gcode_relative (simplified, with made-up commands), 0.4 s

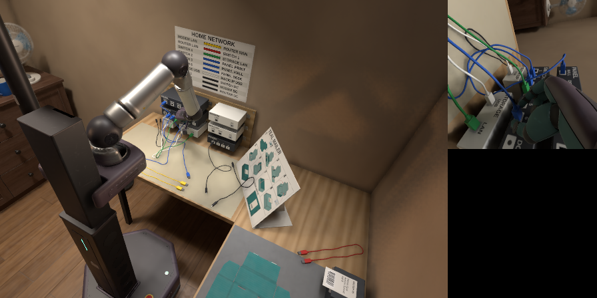R 627 38 145, 65 7 -76, -9 100 1, 13, tips 16 27 124, 16 67 125, 6 44 70, -10 41 61, -22 39 56. Base. Camera -411 -650 997, 71 29 -64, 45 -89 9

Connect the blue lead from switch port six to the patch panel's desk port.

G91 G1 X-54.5 Y10.9 Z38.0 A0.0 B0.0 C6.4 S12.6
M100 (index) -1.0 -0.2 0.0
M100 (middle) 0.1 -0.8 1.0
M100 (ring) 0.1 0.5 2.6
M100 (little) 0.0 0.1 1.4
